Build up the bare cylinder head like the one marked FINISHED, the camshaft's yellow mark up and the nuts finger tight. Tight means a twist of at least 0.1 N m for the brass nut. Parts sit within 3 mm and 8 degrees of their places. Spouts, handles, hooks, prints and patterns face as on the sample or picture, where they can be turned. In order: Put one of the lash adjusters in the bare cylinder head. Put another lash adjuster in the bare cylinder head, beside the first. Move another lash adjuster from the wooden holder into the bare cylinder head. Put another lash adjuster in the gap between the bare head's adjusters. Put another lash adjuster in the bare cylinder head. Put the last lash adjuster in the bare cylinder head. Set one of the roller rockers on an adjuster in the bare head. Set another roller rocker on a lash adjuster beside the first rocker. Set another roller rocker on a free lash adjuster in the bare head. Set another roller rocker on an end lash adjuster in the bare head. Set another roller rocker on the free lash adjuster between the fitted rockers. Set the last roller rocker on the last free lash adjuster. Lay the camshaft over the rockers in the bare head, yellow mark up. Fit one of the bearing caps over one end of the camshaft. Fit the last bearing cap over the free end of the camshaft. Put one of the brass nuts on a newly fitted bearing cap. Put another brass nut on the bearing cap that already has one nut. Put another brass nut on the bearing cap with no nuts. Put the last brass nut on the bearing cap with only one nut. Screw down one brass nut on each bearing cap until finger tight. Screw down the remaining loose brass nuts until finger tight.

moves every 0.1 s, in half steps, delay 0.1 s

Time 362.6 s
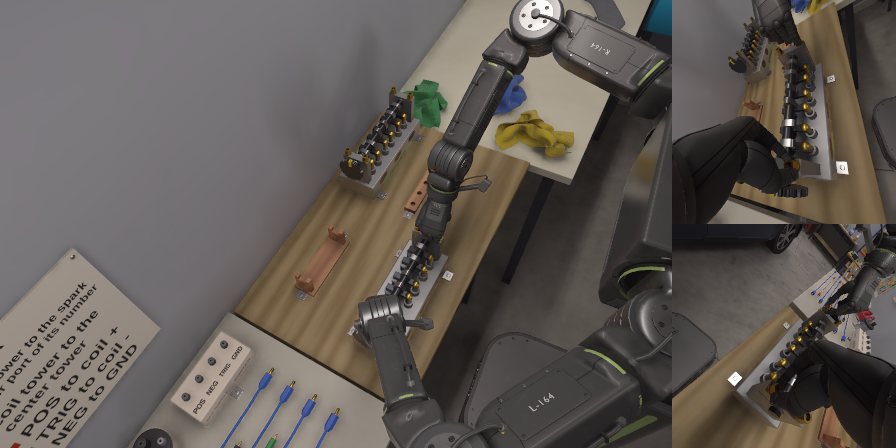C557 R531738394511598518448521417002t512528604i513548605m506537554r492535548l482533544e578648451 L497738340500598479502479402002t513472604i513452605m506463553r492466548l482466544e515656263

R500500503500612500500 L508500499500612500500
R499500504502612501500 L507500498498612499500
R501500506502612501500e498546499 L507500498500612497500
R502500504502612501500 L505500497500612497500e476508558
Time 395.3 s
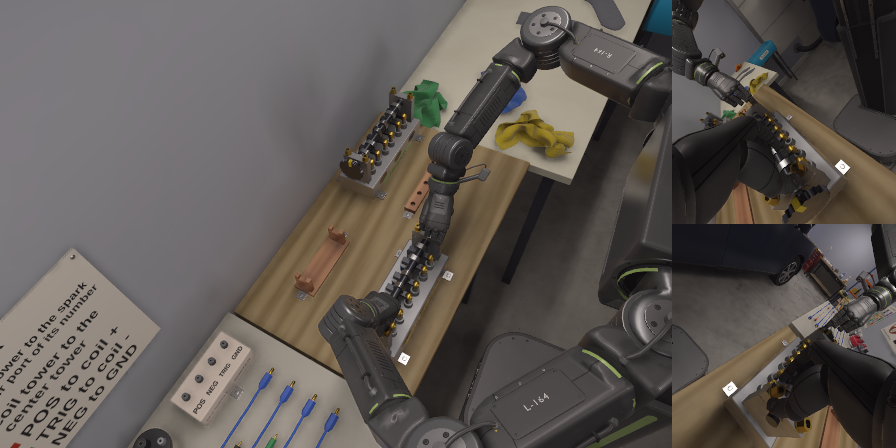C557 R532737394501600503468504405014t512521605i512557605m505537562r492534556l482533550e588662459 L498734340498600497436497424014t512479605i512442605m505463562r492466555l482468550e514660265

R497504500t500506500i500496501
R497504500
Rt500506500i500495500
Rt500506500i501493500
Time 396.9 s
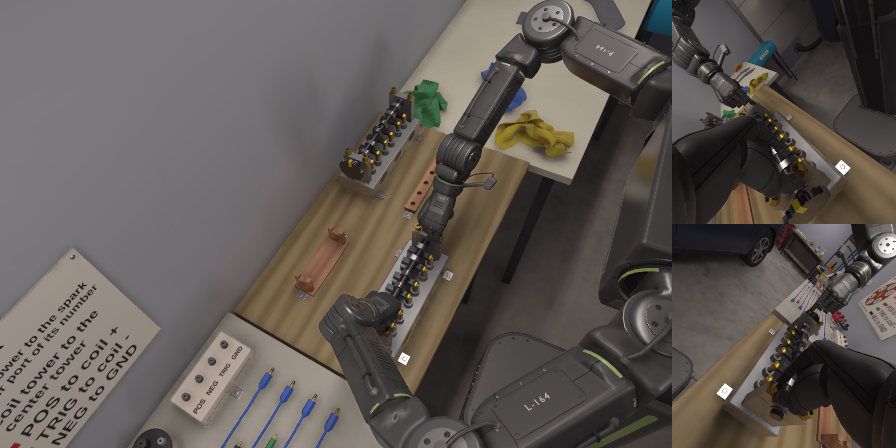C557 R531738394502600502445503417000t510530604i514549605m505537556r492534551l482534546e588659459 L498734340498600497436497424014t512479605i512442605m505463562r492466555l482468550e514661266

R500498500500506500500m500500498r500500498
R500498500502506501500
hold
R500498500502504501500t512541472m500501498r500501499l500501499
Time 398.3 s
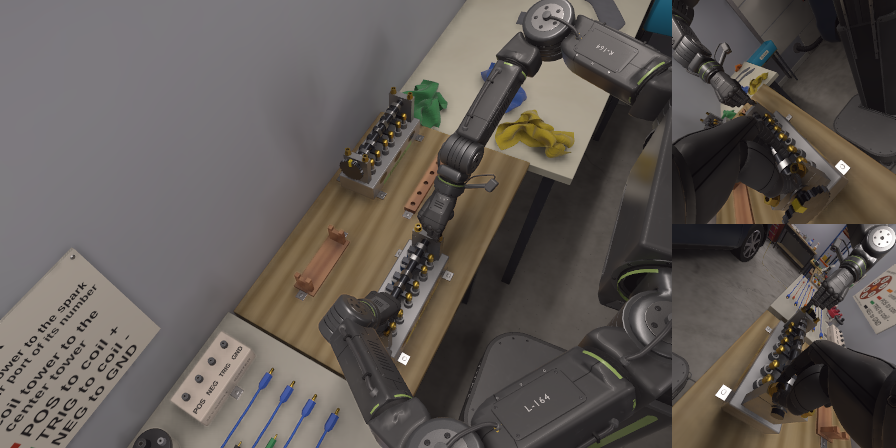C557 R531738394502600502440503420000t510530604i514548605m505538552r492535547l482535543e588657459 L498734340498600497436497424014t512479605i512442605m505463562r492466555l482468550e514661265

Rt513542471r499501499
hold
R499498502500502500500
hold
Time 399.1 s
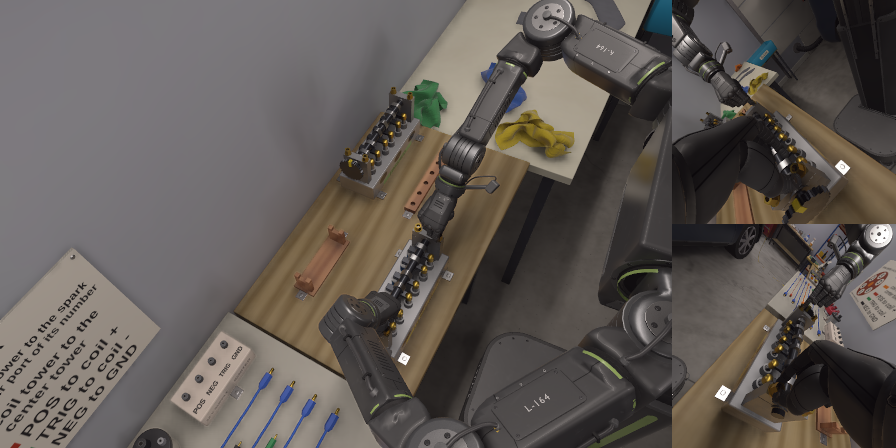C557 R531738394502600502437503422000t510530604i514548605m505538552r491536547l482535543e588657459 L498734340498600497436497424014t512479605i512442605m505463562r492466555l482468550e514661265

Rt514542471
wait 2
R500498500502502501500
R500498500502504501500t515542470i510462471
hold
R500498500500504500500
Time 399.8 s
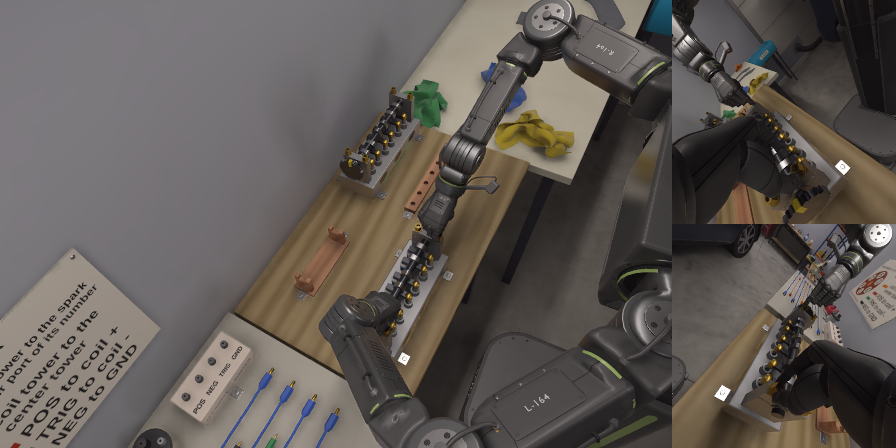C557 R531738394502600502437503423001t510530604i514548605m505538552r491536547l482535543e588657459 L498734340498600497436497424014t512479605i512442605m505463562r492466555l482468550e514661265

hold
hold
R500498500500504500500
hold
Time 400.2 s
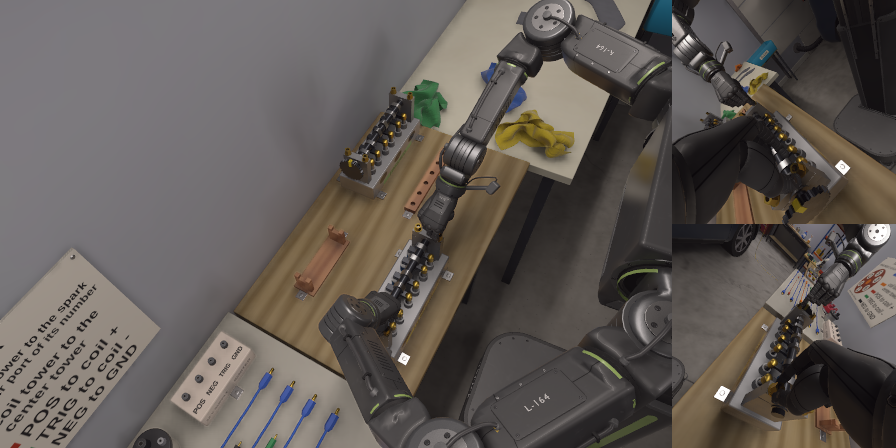C557 R531738394502600502435503424001t511530604i514548605m505538552r491536547l482535543e588658459 L498734340498600497436497424014t512479605i512442605m505463562r492466555l482468550e514661265

hold
hold
hold
R500498500502502501500
hold
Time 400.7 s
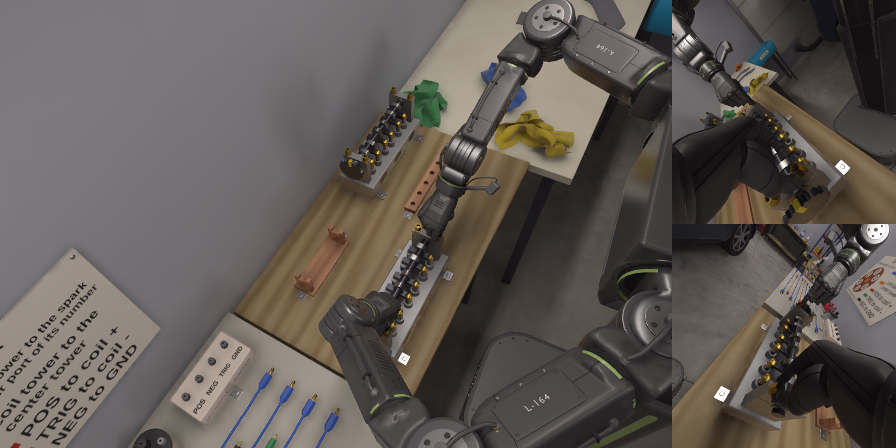C557 R531738394502600502434503425001t510530604i514548605m505538552r491536547l482535543e588658459 L498734340498600497436497424014t512479605i512442605m505463562r492466555l482468550e514661265

hold
hold
hold
Rt510525489i504478489 L498486490t500505500i500495500
R500500500t501500500i500499500 L494472479t500508500i500492500
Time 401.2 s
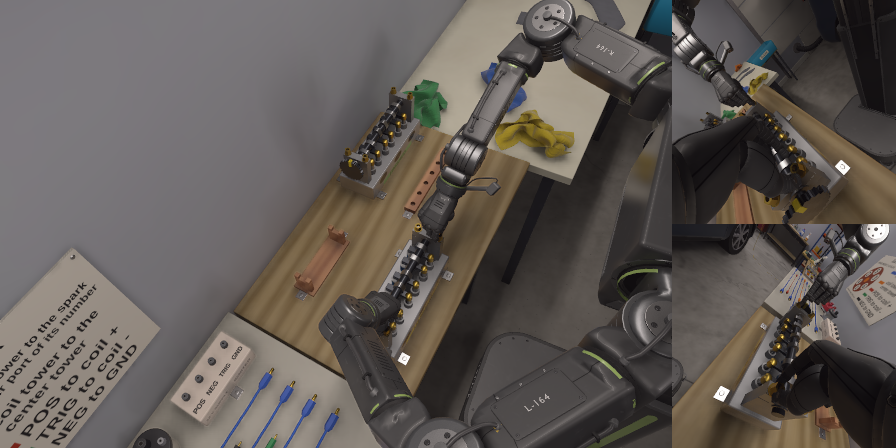C557 R531738394502600502434503425001t510530604i514548605m505538552r491536547l482535543e588658459 L498734340498600497436497424014t512479605i512442605m505463562r492466555l482468550e514661265

Rt500499500i500501500 L487450462
R502500501t500499500i500502500 L483434448
Rt500499499i500502499 L478420436e528474456
R504496501t500499499i500502499 L475412429e531472458
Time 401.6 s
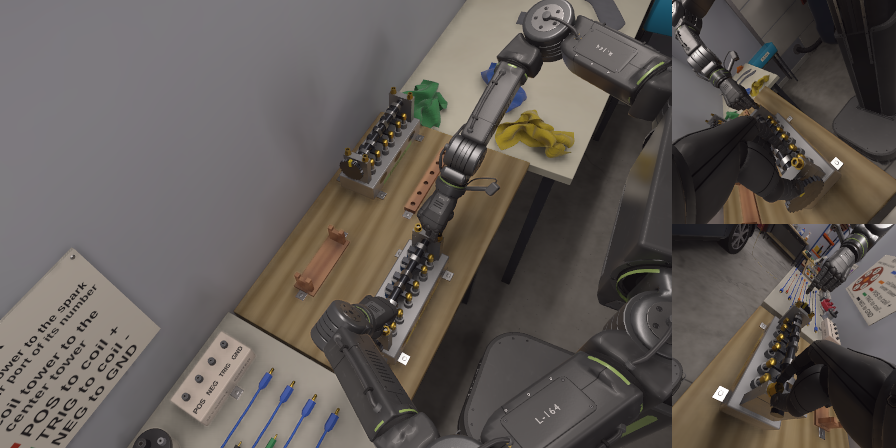C557 R530738394502600502434503425005t510527605i514551605m505538552r491536547l482535543e588658459 L495725333498600498436497424025t512487605i512435605m505463562r492466555l482468550e516659260

R503482500t501492500i499509500m500499504r500499503l500500501 L476410431e529474461
R504466501t502488500i499514500m500499505l501498503 L478420436e525482469
R508444506t502487500i499513500r500499506l500498505 L484454453e517488483
R513424516t501492500m500500505r500499505l500499502 L491490470
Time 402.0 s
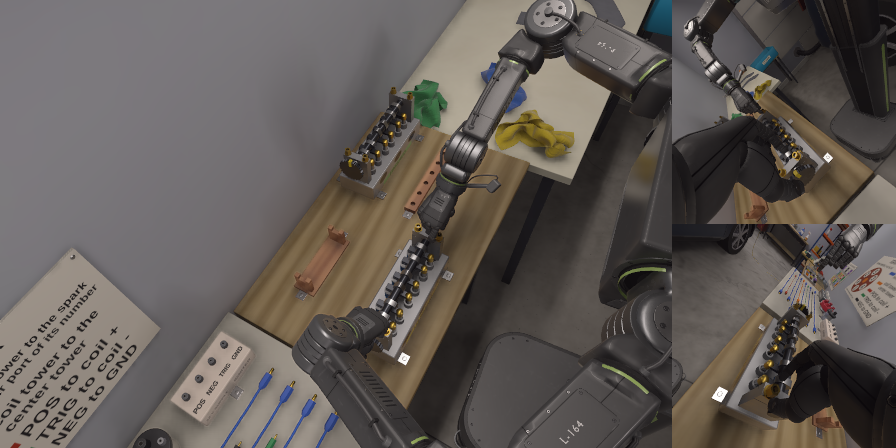C557 R530735394502600502434503425018t511519604i513561605m505537556r491535549l482534545e589656460 L490711322498600498436497423026t512487605i512434605m505463562r492466555l482468550e522654253

R525406533t501496500i500503500m500500505r500500503l500500501 L497506487
R535400549r500500502l501500501
R550422569r500500502l501500503
R557454579m500500501
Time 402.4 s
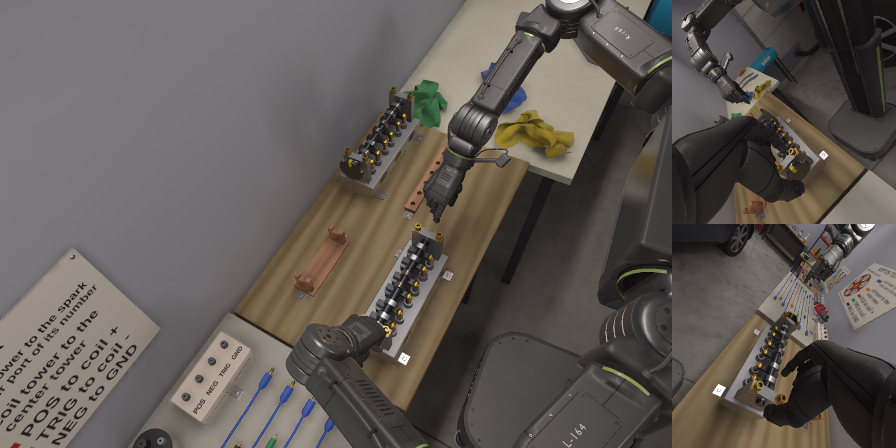C557 R534719400501600503434503425026t512513604i513566605m505537561r491534554l482533548e597648464 L489712319498600498436497424026t512487605i512434605m505463562r492466555l482468550e523654251

R553480574
R543494558l500500501
R526498534e536502509
R513500516
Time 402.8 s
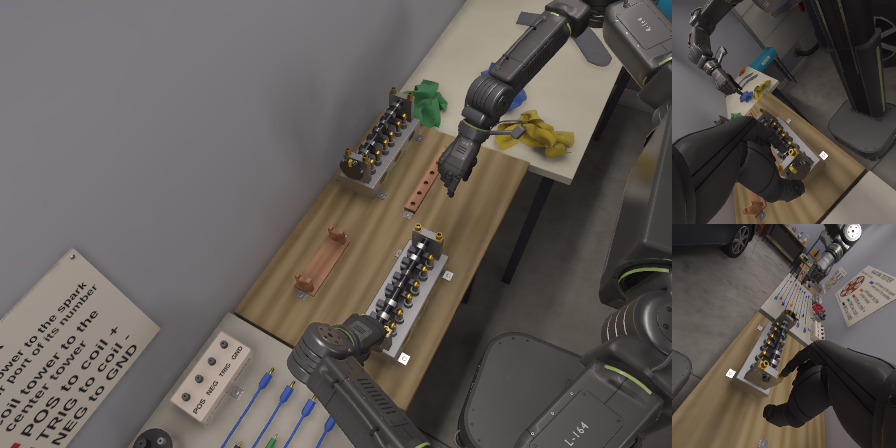C557 R542715412501600502434502425026t513512604i513566605m505537562r491534555l482533550e613648469 L490711319498600497436497424026t512487605i512434605m505463562r492466555l482468550e523654251

hold
hold
hold
hold
L504510514502498501500t500493500i500505500
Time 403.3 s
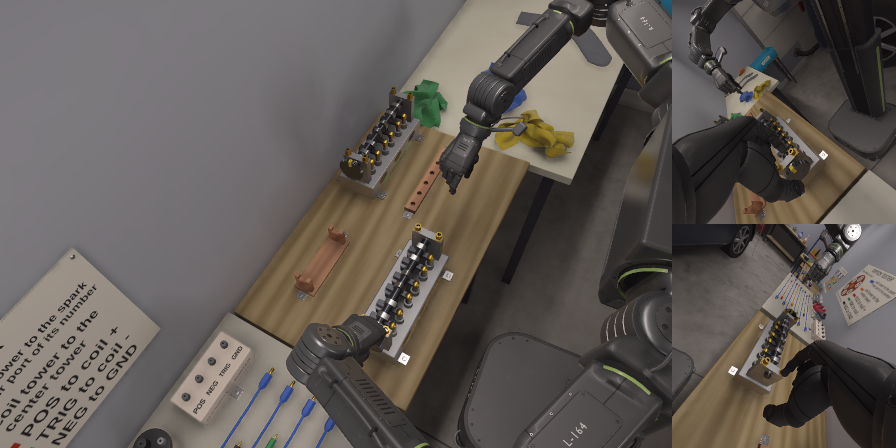C557 R543715413502600502434503425026t513513604i513566605m505537562r491534555l482533550e615647470 L489712319498600497436497424026t512487605i512434605m505463562r492466555l482468550e523654252

L503522528505494504500
L502540548508490506500i500505500
L502554561511486509500t500495500i500506500
L503562569512484510500t501494499i501506499
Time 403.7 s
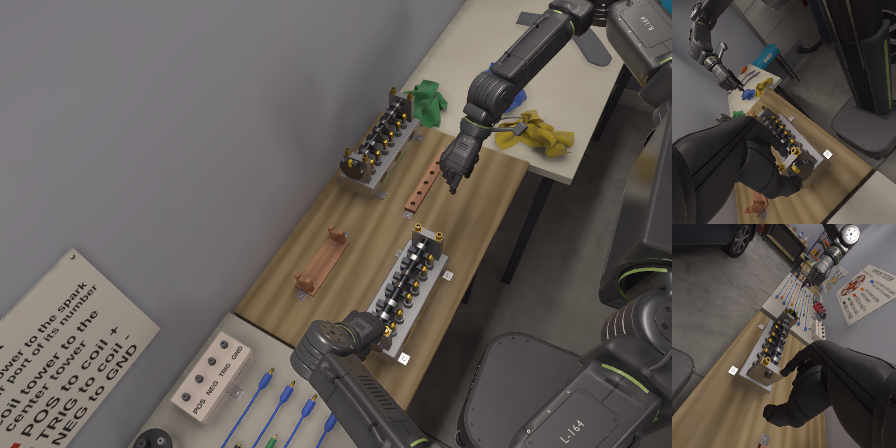C557 R543715413502600502434503425026t513513604i513566605m505537562r491534555l482533550e615647470 L489715323496600499438497422017t512481605i512439605m505463562r492466555l482468550e522655253

L503562569512484510500t502480494i503520494m500500498r500500498l501499499
L504556552511486509500t501495499i501506499m499500500r499500500l501500500
L503546531509488508500t501486495i502514495m500500498r500500499l500500499
L503530513t499510503i498490503m500500501r500500501l500500501
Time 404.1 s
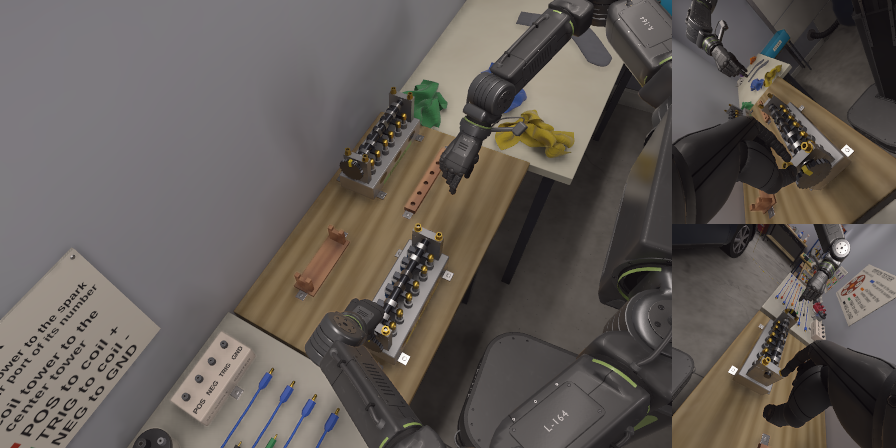C557 R543716413502600502434503425026t513513604i513566605m505537562r491534555l482533550e615647470 L489726335491600505445499416000t514468602i515453602m505463561r492466554l482467549e518658257

hold
hold
hold
Lt500502500
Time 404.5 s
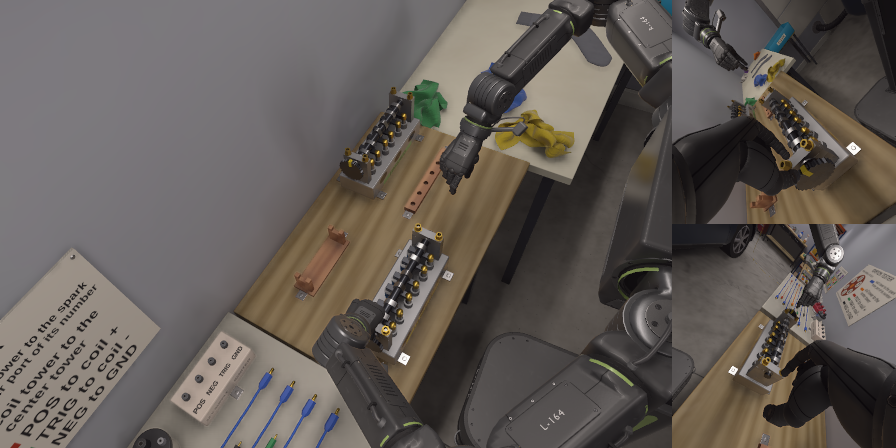C557 R543715413502600502434503425026t513513604i513566605m505537562r491534555l482533550e615647470 L489730336489599507448500415009t513476604i513445605m505463562r492466555l482467550e518660258

hold
L503504500
L503516500500500503500
L503526500
L503530500
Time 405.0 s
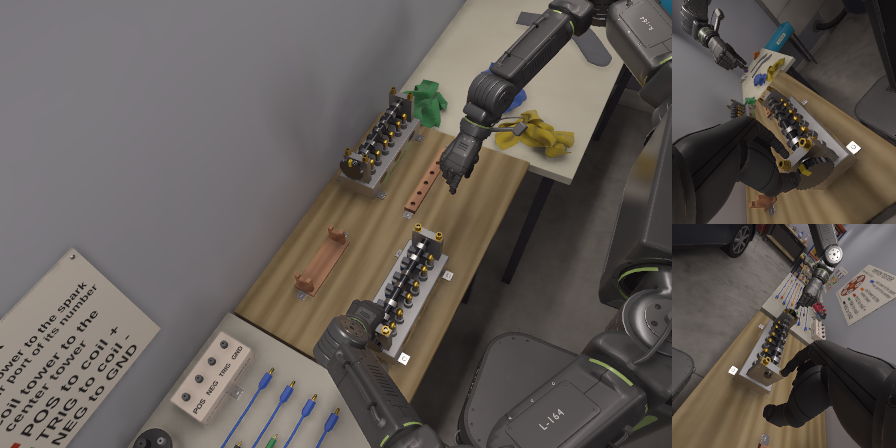C557 R543715413502600502434503425026t513513604i513566605m505537562r491534555l482533550e615647470 L489731336488599507448500415012t513478604i513444605m505463562r492466555l482467550e518660258

L501526498
L502522501
L503520500
L503518500
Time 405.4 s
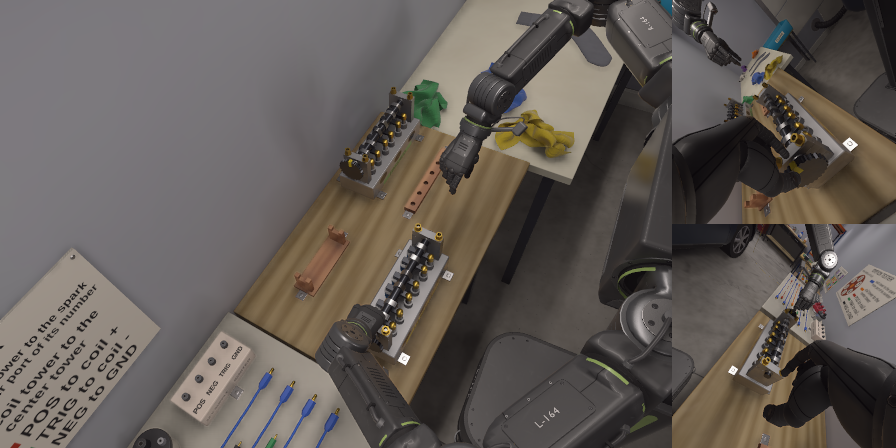C557 R543715413502600502434503425026t513513604i513566605m505537562r491534555l482533550e615647470 L489736336488599507448500415012t513478604i513444605m505463562r492466555l482467550e518662259

L501514498
hold
L503502500
hold
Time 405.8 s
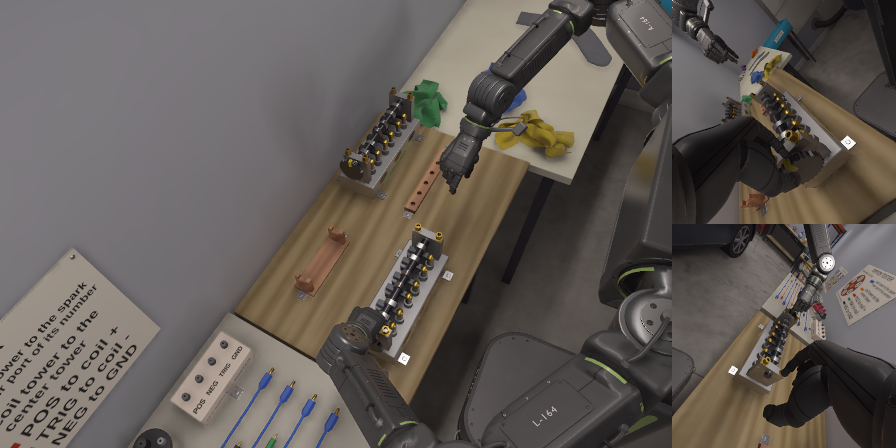C557 R543715413502600502434503425026t513513604i513566605m505537562r491534555l482533550e615647470 L489738336488599507448500415012t513478604i513444605m505463562r492466555l482467550e517663259

hold
Lt500495500i500504500
hold
Lt500495500i500505500
Lt500496500i501505500
Lt500496500i501505500
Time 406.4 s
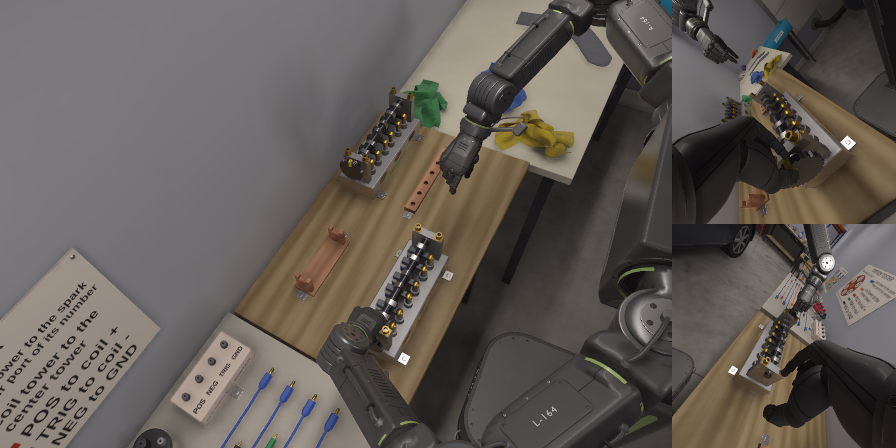C557 R543715413502600502434503425026t513513604i513566605m505537562r491534555l482533550e615647470 L489738336488599507448500415005t513473604i513447605m505463562r492466555l482467550e517663259

Lt500496500i501505500
Lt499496500i500505500
Lt499500500i500505500
Lt500496498i500504498
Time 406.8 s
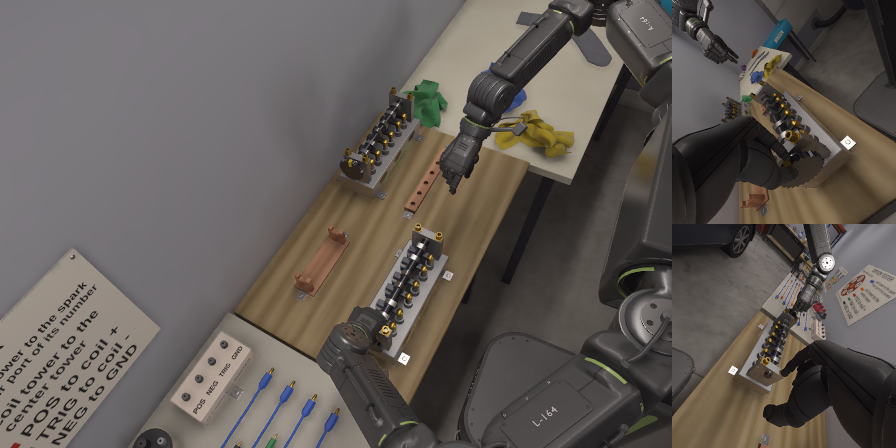C557 R543715413502600502434503425026t513513604i513566605m505537562r491534555l482533550e615647470 L489738336488599507448500415000t513470605i514452606m505463562r492466555l482467550e517663259

Lt501492497i501507497m500500497r500500498l500500498
Lt501491497
Lt501491498i501508498r500500497
L502498501498500499500m500500497l501500498
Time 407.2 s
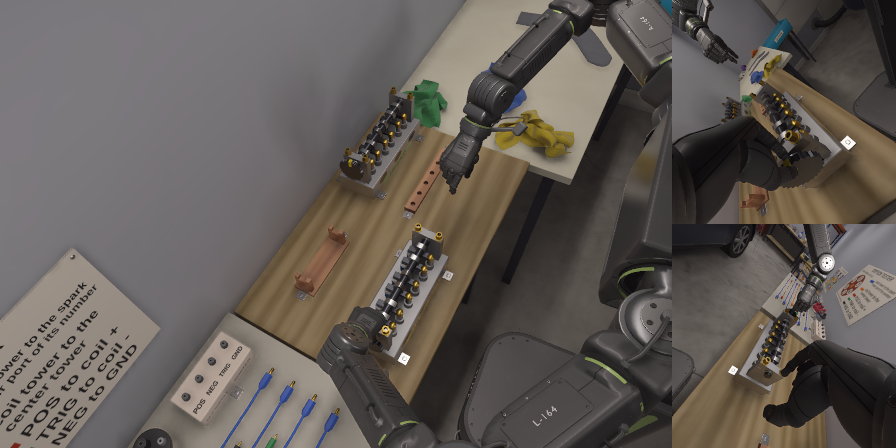C557 R543716413502600502434503425026t513513604i513566605m505537562r491534555l482533550e615647470 L489738336488599507448500415000t513470604i513453605m505463560r492466554l482467549e517663259

L502498501498500496500r500500498
L499498502496500492500i502508497m500500497r500500498l501500498
L497498503495500491500
L497498503495500491500m500500497r500500498l500500498
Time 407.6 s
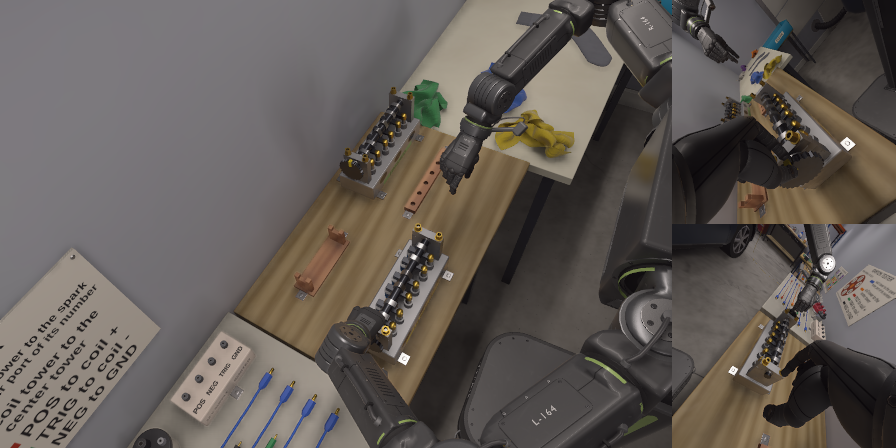C557 R543715413502600502434503425026t513513604i513566605m505537562r491534555l482533550e615647470 L489738336490599506448500415000t513470605i513453606m505463557r492466551l483467547e517663260

L497498503493500492500
L497498503493500492500e485498524
L497498503493500489500m500499499r499499499l500499499
hold
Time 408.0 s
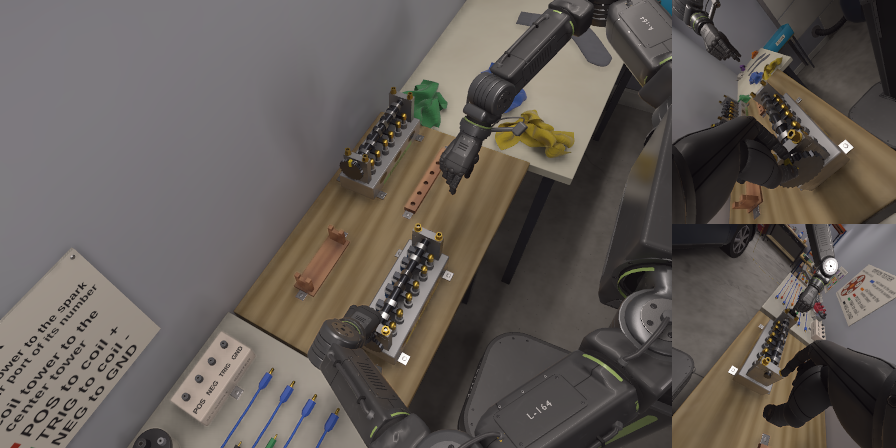C557 R543715413502600502434503425026t513513604i513566605m505537562r491534555l482533550e615647470 L488738337496600503448500415000t513469605i515453606m505463554r492466550l482467545e515663263

L502500501497500495500
hold
L503498500
hold
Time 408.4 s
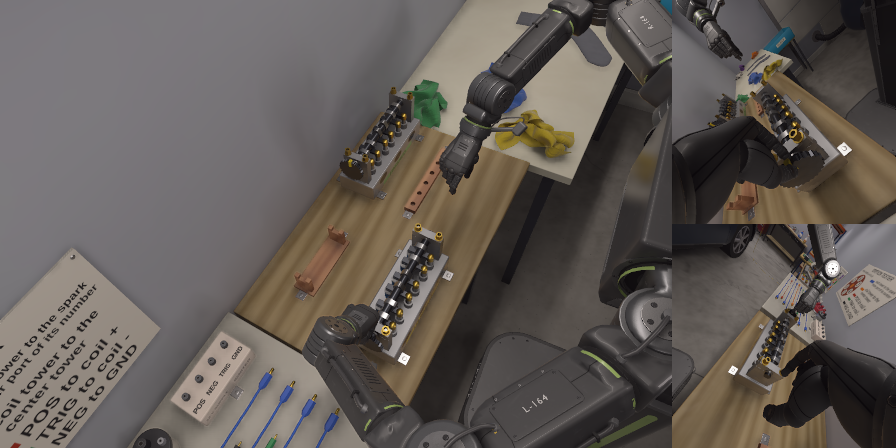C557 R543716413502600502434503425026t513513604i513566605m505537562r491534555l482533550e615647470 L488738337500600500448500415000t513469605i515453606m505462554r491465549l482466544e514663265

hold
Lt500496499i500504499
Lt500499500i500501500
Lt500501500i500499500
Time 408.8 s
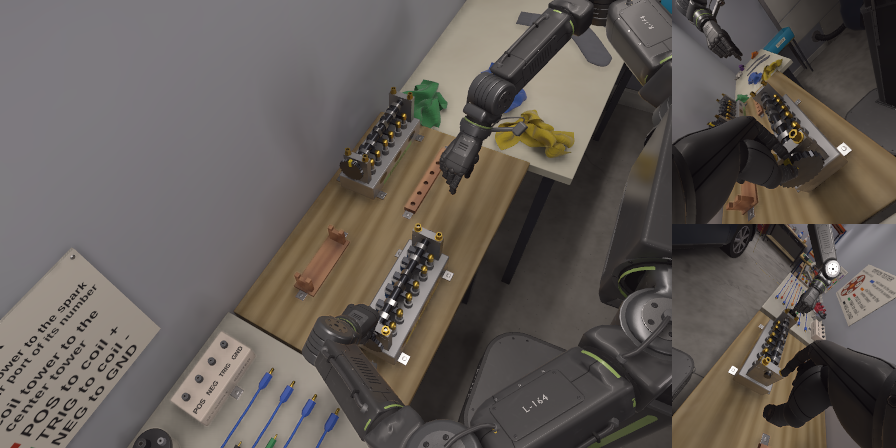C557 R543715413502600502434503425026t513513604i513566605m505537562r491534555l482533550e615647470 L488738337500600500448500415000t513469605i514453606m505462554r491465549l482466544e514663265

Lt500502500i500499500
Lt500502500i500498500
Lt500503500i500497500
Lt500507499i499492499m500500502r500500502l500500501
Lm500502504r500501504l500500503
Lm500502504r500500503l500501502
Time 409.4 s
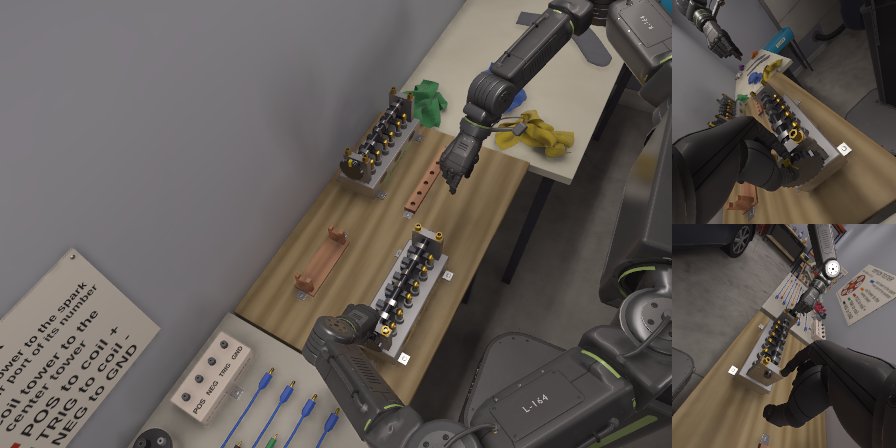C557 R543715413502600502434503425026t513513604i513566605m505537562r491534555l482533550e615647470 L488738337500600500448500415006t513474605i514449606m505462554r491465549l482466544e514663265

Li499498500m500500502r500500503l500500501
Lm500500502r500500502l500500501
Lm500500502
L503494500m500500502r500500502l500500502
L503484500m500500502
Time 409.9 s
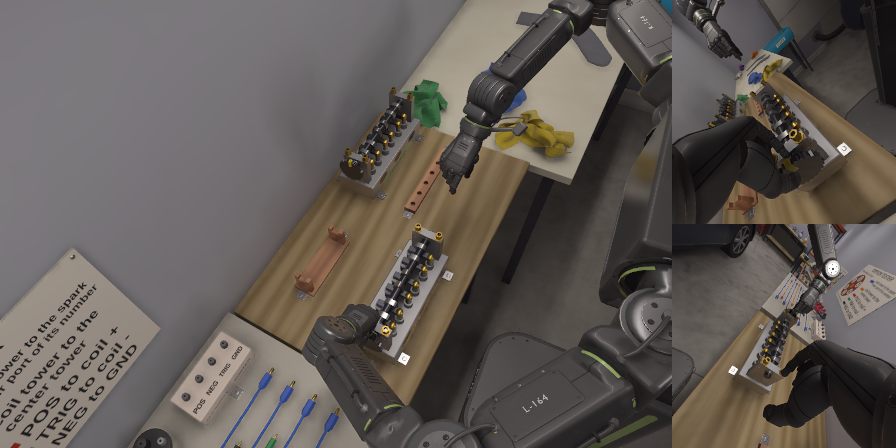C557 R543715413502600502434503425026t513513604i513566605m505537562r491534555l482533550e615647470 L488738337500600500448500415012t513478604i513443605m505464559r491466554l482466547e514663265

L503472500m500500502
L503464500l501500501
L501462498m500500502r500501501
L501464498
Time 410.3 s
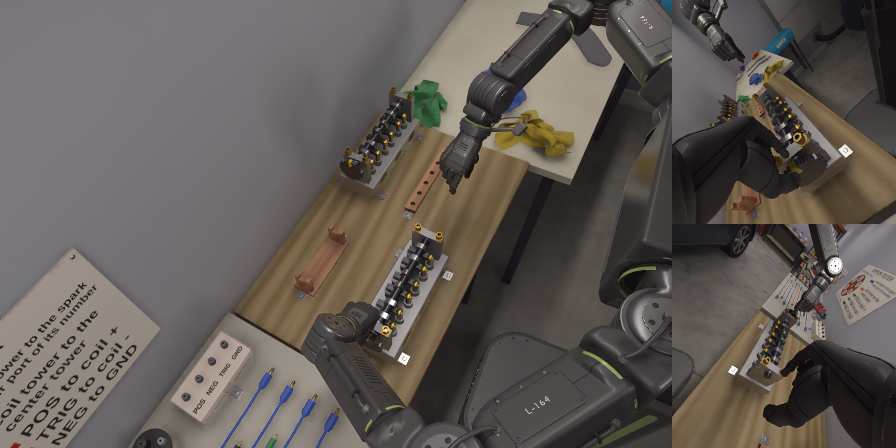C557 R543715413502600502434503425026t513513604i513566605m505537562r491534555l482533550e615647470 L488735337500600500448500415012t513478604i513443605m506464561r491466555l482466549e515662264

L503472500
Ll500501501
hold
hold
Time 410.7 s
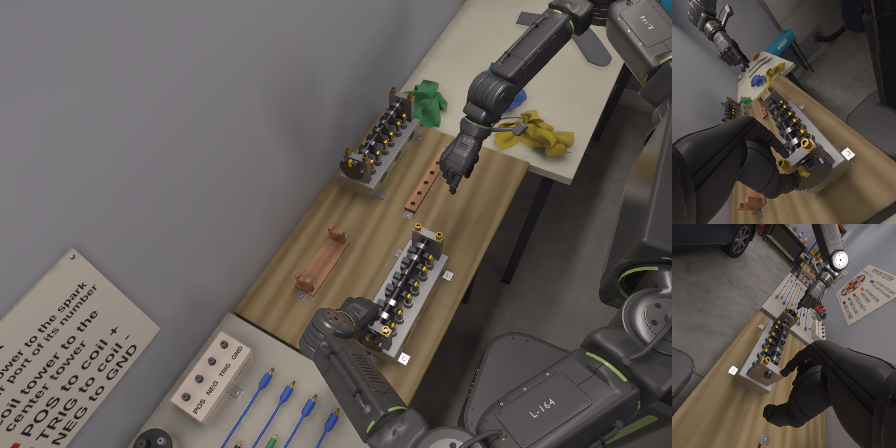C557 R543715413502600502434503425026t513513604i513566605m505537562r491534555l482533550e615647470 L488730337500600500448500415012t513478604i513443605m506464562r491467556l482467549e515660263

hold
L499486489t500506501i500494500
L495472478t500509501i500491500
L487450462e510478478
L483434448
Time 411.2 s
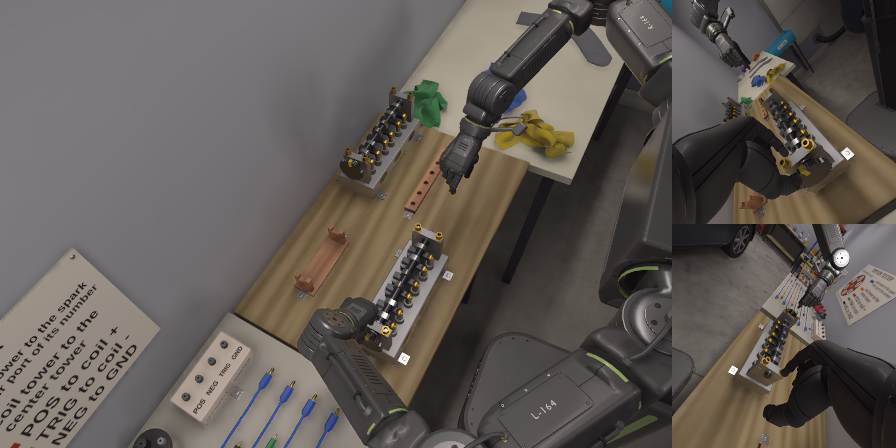C557 R543716413502600502434503425026t513513604i513566605m505537562r491534555l482533550e615647470 L487728335500600500448500415019t513482605i513439605m506464562r491467556l482467550e516659262

L478420436
L475410429
L475412429
L479422434
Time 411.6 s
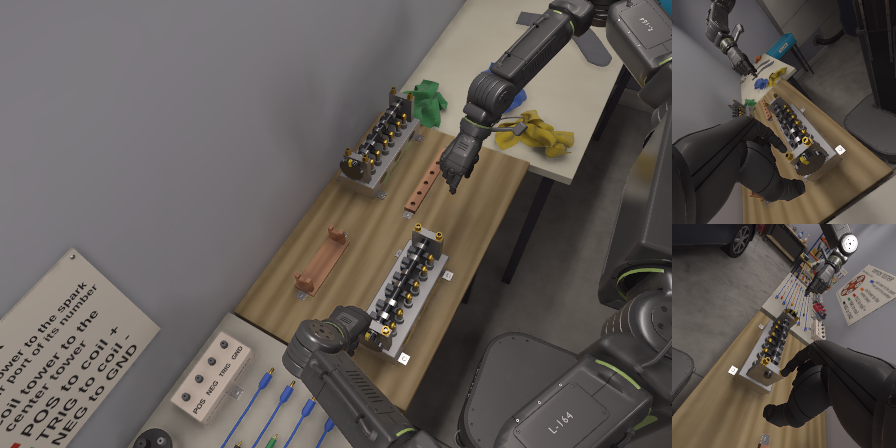C557 R543715413502600502434503425026t513513604i513566605m505537562r491534555l482533550e615648470 L484715325499600501448500415025t513487605i513434605m506464562r491467556l482467550e520655255

L485454452
L490488471
L496506486
hold
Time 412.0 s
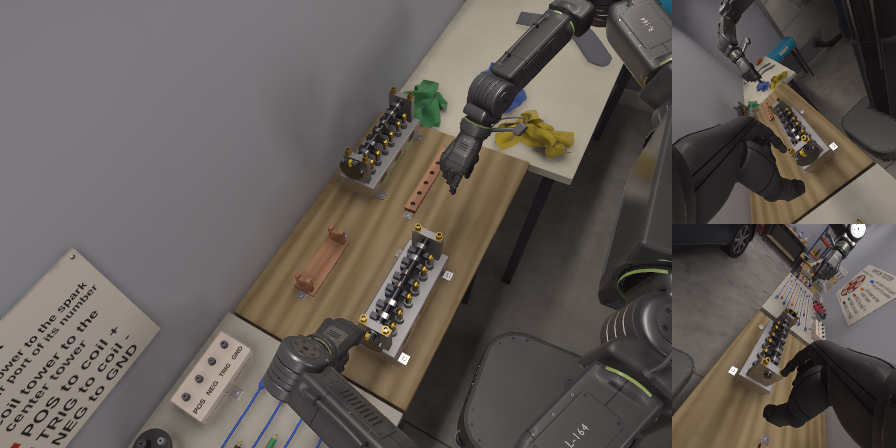C557 R543715413502600502434503425026t513513604i513566605m505537562r491534555l482533550e615648470 L480706316499600501448500415026t513487605i513434605m506464562r491467556l482467550e523654252

hold
hold
hold
hold
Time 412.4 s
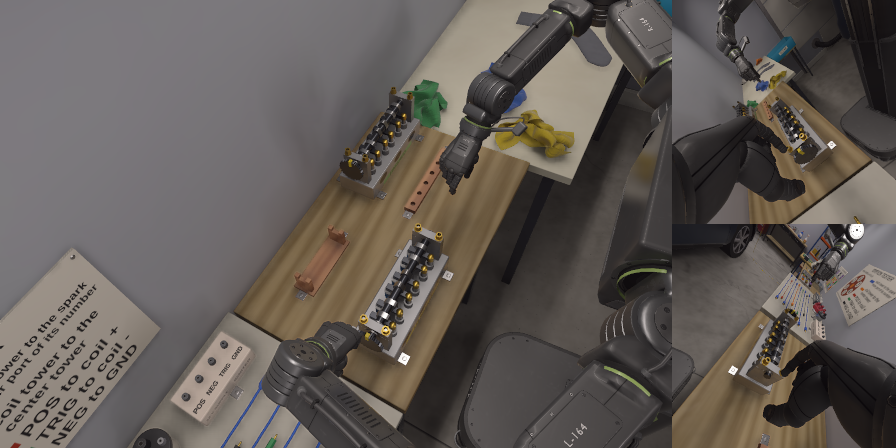C557 R543716413502600502434503425026t513513604i513566605m505537562r491534555l482533550e615648470 L480707316500600500448500415026t513487605i513434605m506464562r491467556l482467550e523654252

hold
hold
hold
hold
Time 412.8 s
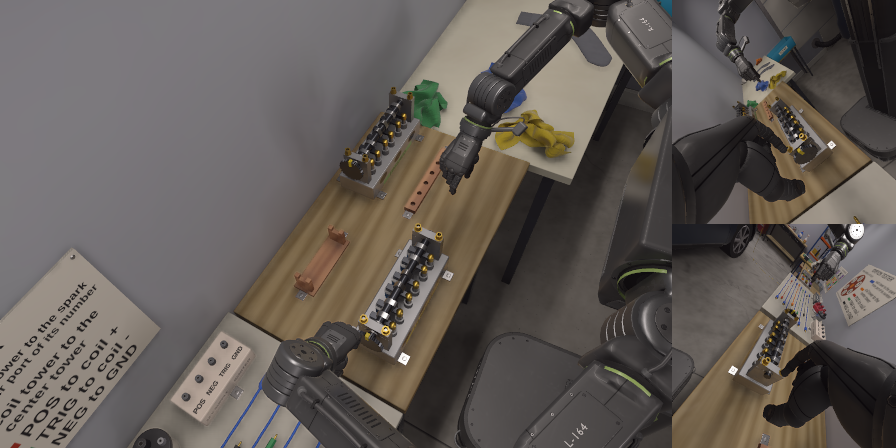C557 R543715413502600502434503425026t513513604i513566605m505537562r491534555l482533550e615648470 L480707316500600500448500415026t513487605i513434605m506464562r491467556l482467550e523654252

hold
hold
hold
hold
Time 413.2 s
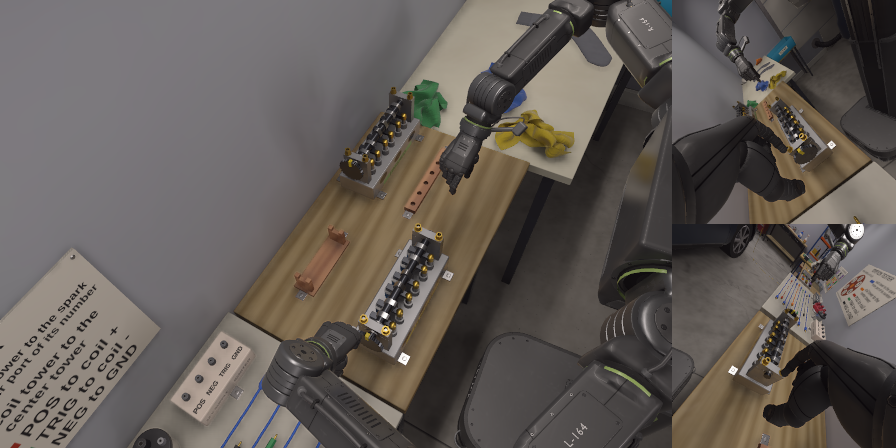C557 R543715413502600502434503425026t513513604i513566605m505537562r491534555l482533550e615648470 L480707316500600500448500415026t513487605i513434605m506464562r491467556l482467550e523654252

done
